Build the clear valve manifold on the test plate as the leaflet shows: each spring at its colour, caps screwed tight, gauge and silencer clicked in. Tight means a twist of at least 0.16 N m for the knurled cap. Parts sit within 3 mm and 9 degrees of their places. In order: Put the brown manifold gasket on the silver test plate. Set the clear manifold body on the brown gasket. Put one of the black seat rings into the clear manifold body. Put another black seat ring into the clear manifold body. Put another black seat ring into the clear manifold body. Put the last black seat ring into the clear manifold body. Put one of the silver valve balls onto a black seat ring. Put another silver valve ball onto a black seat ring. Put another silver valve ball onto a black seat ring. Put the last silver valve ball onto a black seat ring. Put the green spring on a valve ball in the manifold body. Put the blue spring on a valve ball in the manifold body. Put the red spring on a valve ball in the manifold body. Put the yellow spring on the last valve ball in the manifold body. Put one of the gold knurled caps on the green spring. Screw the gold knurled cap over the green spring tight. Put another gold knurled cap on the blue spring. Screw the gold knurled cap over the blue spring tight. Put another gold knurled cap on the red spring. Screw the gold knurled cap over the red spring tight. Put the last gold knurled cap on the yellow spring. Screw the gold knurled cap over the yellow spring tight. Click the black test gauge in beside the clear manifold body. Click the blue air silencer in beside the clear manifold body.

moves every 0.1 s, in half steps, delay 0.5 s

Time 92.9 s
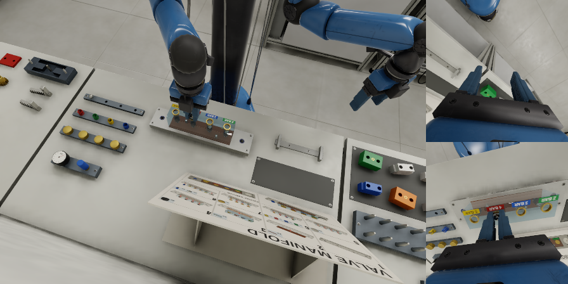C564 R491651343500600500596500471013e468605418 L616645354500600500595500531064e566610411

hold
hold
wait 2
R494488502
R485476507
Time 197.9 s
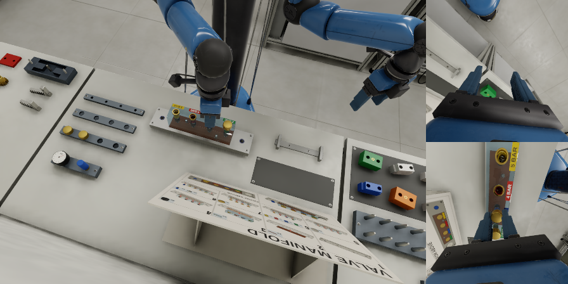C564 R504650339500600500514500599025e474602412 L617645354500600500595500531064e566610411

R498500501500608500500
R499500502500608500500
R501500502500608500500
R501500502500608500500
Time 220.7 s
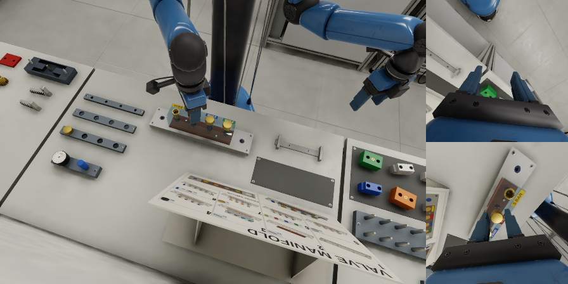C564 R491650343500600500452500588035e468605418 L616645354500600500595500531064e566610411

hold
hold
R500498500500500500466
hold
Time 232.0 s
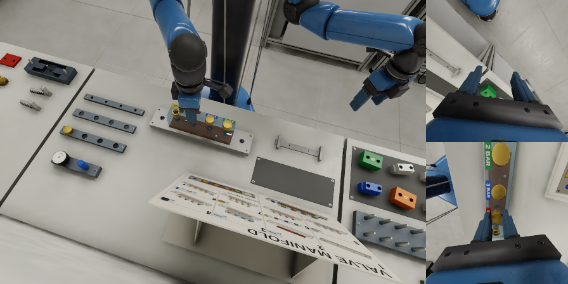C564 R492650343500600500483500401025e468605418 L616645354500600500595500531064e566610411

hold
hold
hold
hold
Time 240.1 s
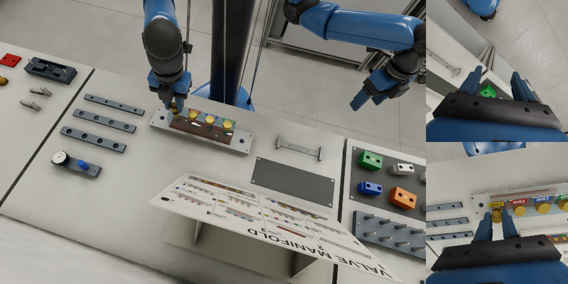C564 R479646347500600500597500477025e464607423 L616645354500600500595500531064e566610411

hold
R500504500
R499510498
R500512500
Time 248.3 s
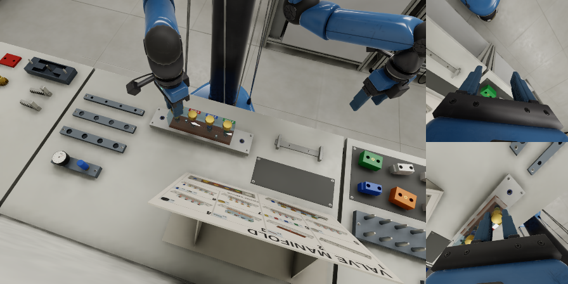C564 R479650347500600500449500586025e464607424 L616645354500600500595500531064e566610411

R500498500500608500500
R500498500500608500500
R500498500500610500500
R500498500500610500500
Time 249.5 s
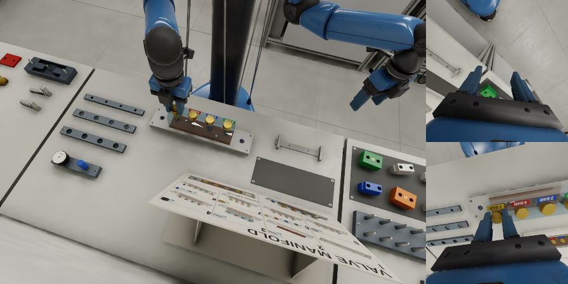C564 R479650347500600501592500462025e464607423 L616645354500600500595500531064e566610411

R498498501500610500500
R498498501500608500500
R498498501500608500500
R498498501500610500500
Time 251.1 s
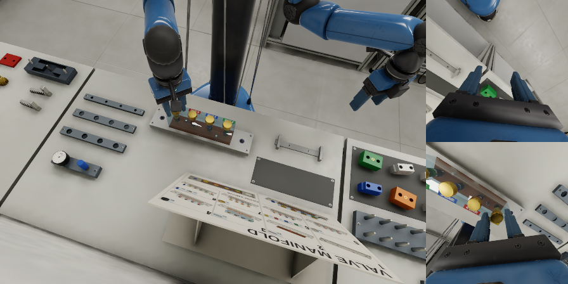C564 R479650347500600500414500449035e464607424 L616645354500600500595500531064e566610411

R500498500500390500500
R500498500500392500500
R500500500500392500500
R499500502500390500500
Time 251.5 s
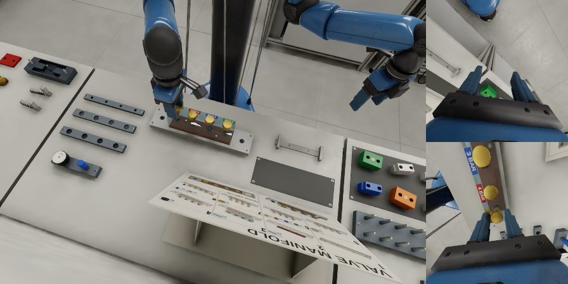C564 R479650347501600500478500402035e464607424 L616645354500600500595500531064e566610411

R501500502500390500500
R500500500500392500500
R500498500500392500500
R500498500498390501500
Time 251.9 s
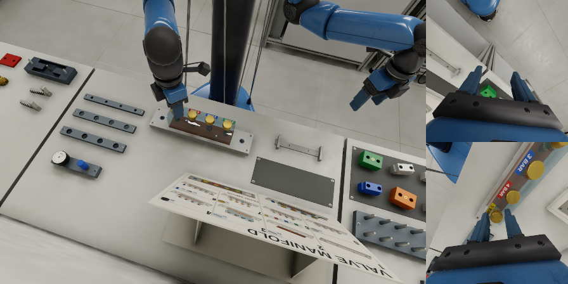C564 R479650347500600500558500418035e464607423 L616645354500600500595500531064e566610411

R500500500498390501500
R500500500500392500500
R500500500501392502500
R500500500501390502500
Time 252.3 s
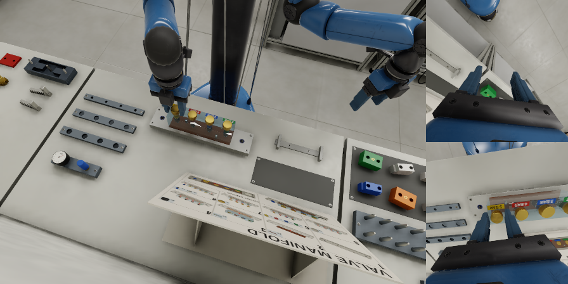C564 R479650347500600501599500488035e464607423 L616645354500600500595500531064e566610411

R500500500500390500500
R500498500500392500500
R500498500500392500500
R500500500500390500500
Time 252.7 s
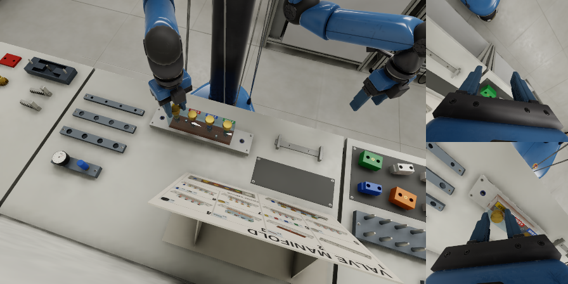C564 R479650347500600500576500565035e464607424 L616645354500600500595500531064e566610411

R500500500500390500500
R501500502500392500500
R501500502500392500500
R500500500500390500500
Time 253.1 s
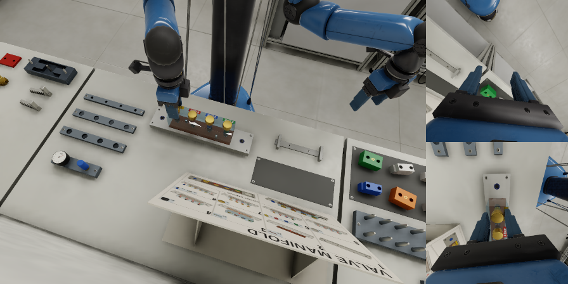C564 R479650347500600500503500600035e464607423 L616645354500600500595500531064e566610411

R500500500500398500500
R500498500500438500500
R500498500500478500500
hold
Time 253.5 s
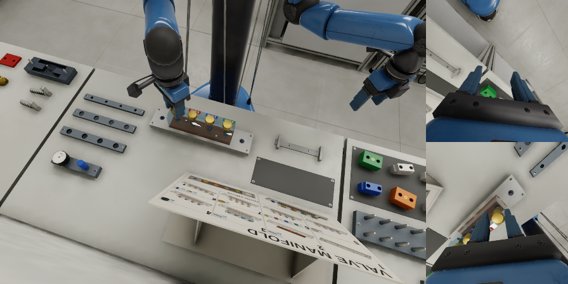C564 R479650347500600500428500569035e464607423 L616645354500600500595500531064e566610411

R498500501500500500466
hold
hold
hold
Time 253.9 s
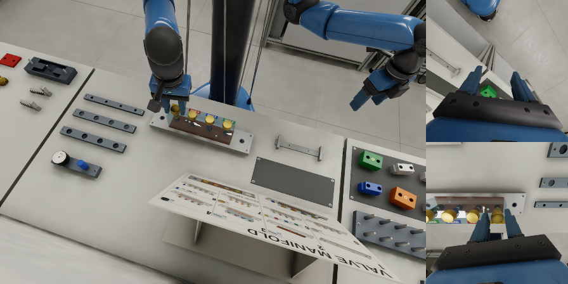C564 R479650347500600500400500508035e464607423 L616645354500600500595500531064e566610411

hold
hold
hold
hold
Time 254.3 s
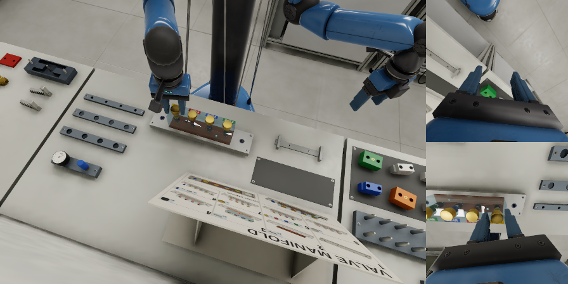C564 R479650347500600500400500506035e464607423 L616645354500600500595500531064e566610411

R500500500500546500500
R500500500500594500500
R500500500500608500500
R500500500500608500500
R500500500500610500500
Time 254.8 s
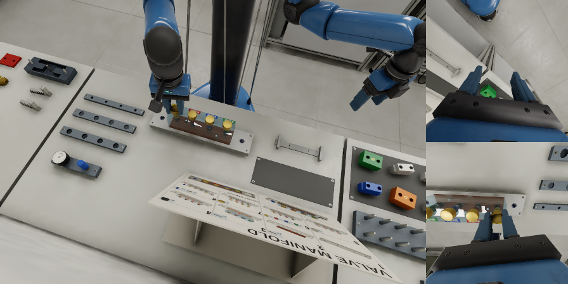C564 R479650347500600500400500506025e464607423 L616645354500600500595500531064e566610411

R500500500500610500500
R500500500500610500500
R500500500500608500500
R502500499500608500500
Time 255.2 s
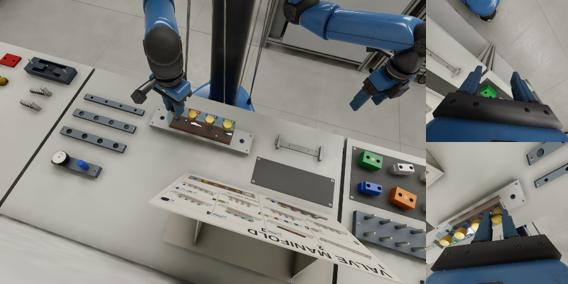C564 R479650347500600500425500566025e464607423 L616645354500600500595500531064e566610411

R502500499500610500500
R502500499500610500500
R500500500500610500500
R500500500500610500500
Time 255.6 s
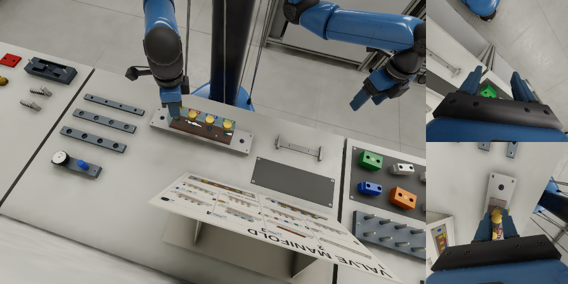C564 R479650347500600500499500600025e464607423 L616645354500600500595500531064e566610411

R500500500500608500500
R500500500500608500500
R499500498500610500500
R499500498500610500500
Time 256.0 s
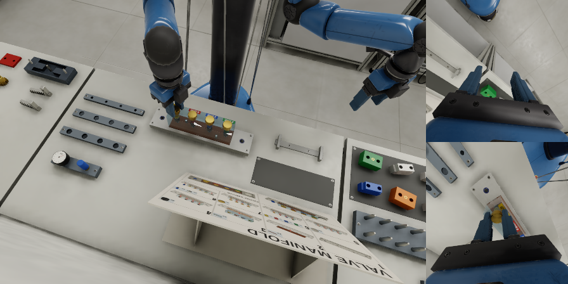C564 R479650347500600500573500568025e464607423 L616645354500600500595500531064e566610411

R500500500500608500500
R500500500500610500500
R500500500500610500500
R500500500500608500500
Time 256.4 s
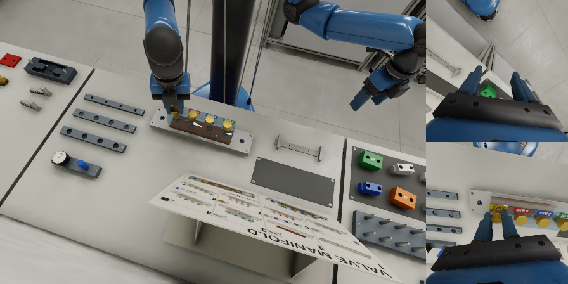C564 R479650347500600500600500492025e464607424 L616645354500600500595500531064e566610411

R500500500500608500500
R500500500500610500500
R500500500500610500500
R500500500500610500500
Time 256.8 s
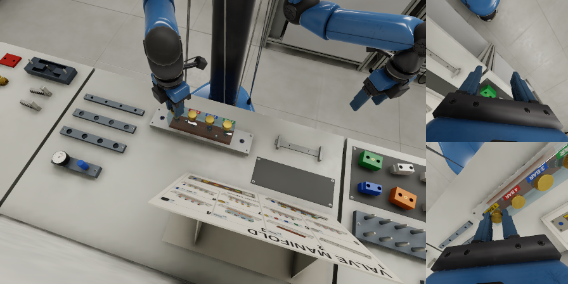C564 R479650347500600500561500421025e464607424 L616645354500600500595500531064e566610411

R500500500500608500500
R500500500500608500500
R500500500500602500510
R500500500500564500500
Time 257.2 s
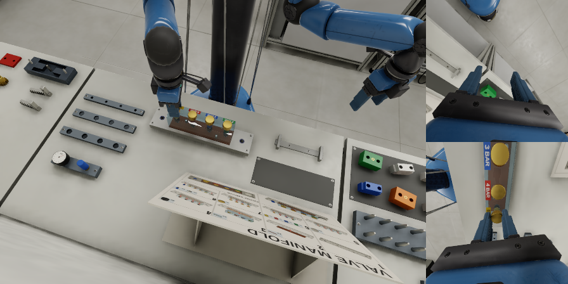C564 R479650347500600500483500402025e464607424 L616645354500600500595500531064e566610411

R501500502500522500500
hold
R500500500500492500500
R500500500500454500500
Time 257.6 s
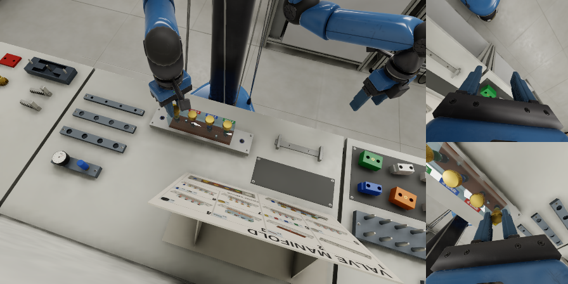C564 R479650347500600500416500446025e464607423 L616645354500600500595500531064e566610411

R500498500500414500500
R500498500500396500500
R500500500500392500500
R500500500500392500500
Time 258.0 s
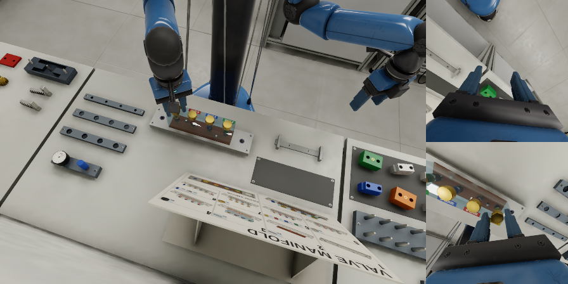C564 R479650347500600500408500462035e464607424 L616645354500600500595500531064e566610411

R498500501500392500500
R498500501500392500500
R500500500500392500500
R500498500500392500500
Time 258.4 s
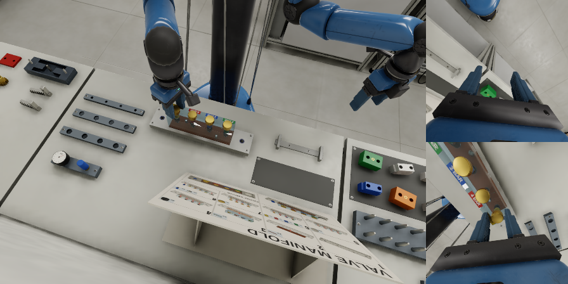C564 R479650347500600500449500414035e464607424 L616645354500600500595500531064e566610411

R500498500500392500500
R500500500500392500500
R501500502500392500500
R501500502500392500500
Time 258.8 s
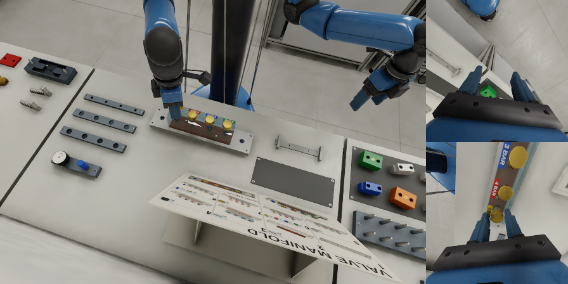C564 R479650347500600500528500404035e464607424 L616645354500600500595500531064e566610411

R500500500501392502500
R500500500501392502500
R500498500500392500500
R500498500500392500500
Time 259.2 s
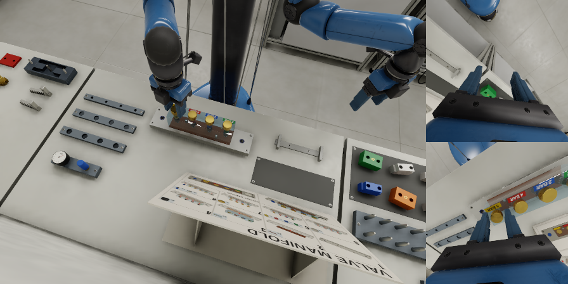C564 R479650347500600500590500456035e464607424 L616645354500600500595500531064e566610411

R500500500500392500500
R500500500500392500500
R500500500500392500500
R500500500500392500500
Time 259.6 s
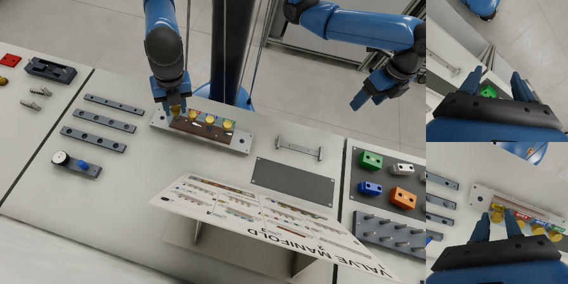C564 R479650347500600500593500536035e464607424 L616645354500600500595500531064e566610411

R500500500500392500500
R500498500500392500500
R500498500500392500500
R500500500498392501500
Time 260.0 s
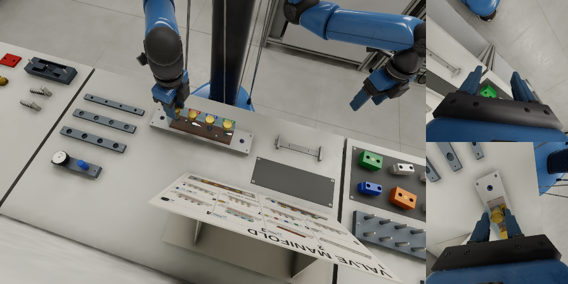C564 R479650347500600500537500593035e464607424 L616645354500600500595500531064e566610411

R500500500498392501500
R501500502500392500500
R500500500500400500500
R500500500500438500500
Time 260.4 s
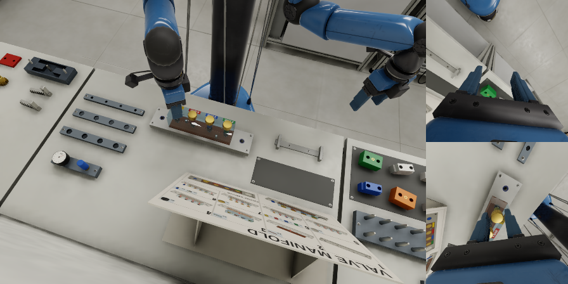C564 R479650347500600500457500590035e464607423 L616645354500600500595500531064e566610411

hold
hold
R500498500500500500466
hold
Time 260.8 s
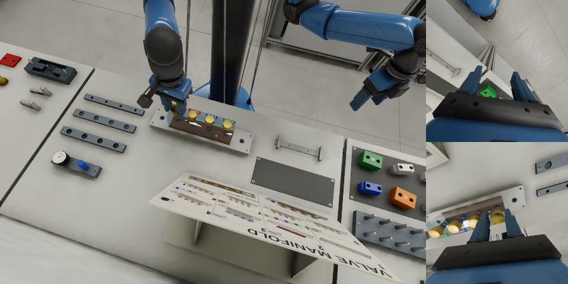C564 R479650347500600500405500530035e464607424 L616645354500600500595500531064e566610411

hold
hold
hold
hold
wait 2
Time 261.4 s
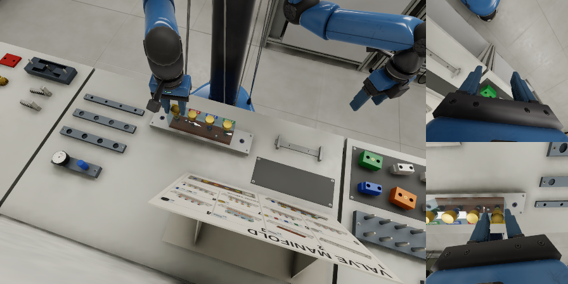C564 R479650347500600500401500512035e464607424 L616645354500600500595500531064e566610411

R500500500500546500500
R500500500500592500500
R500500500500606500500
R500500500500608500500
R500500500500608500500
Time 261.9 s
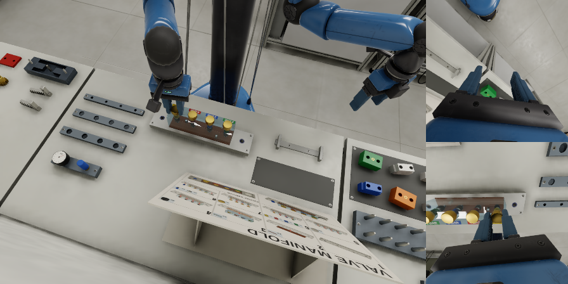C564 R479650347500600500401500513025e464607424 L616645354500600500595500531064e566610411

R500500500500608500500
R500500500500608500500
R500500500500608500500
R500500500500608500500
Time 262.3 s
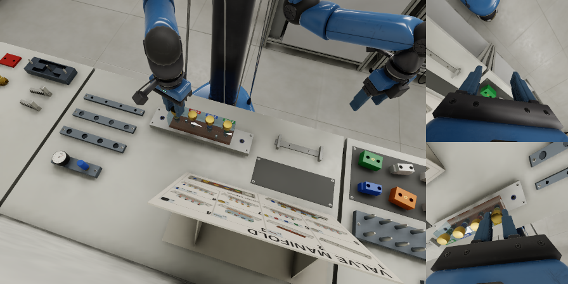C564 R479650347500600500422500562025e464607424 L616645354500600500595500531064e566610411

R500500500500608500500
R500500500500608500500
R500500500500608500500
R500500500500608500500
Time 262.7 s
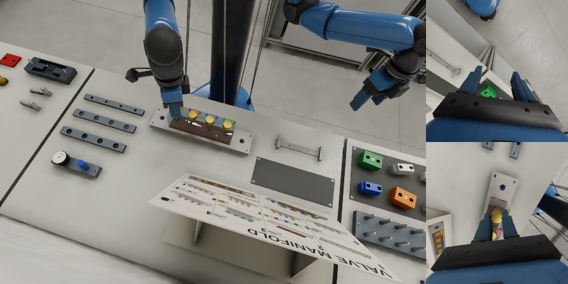C564 R479650347500600500493500600025e464607424 L616645354500600500595500531064e566610411

R500500500500608500500
R500500500500608500500
R500500500500608500500
R500500500500608500500
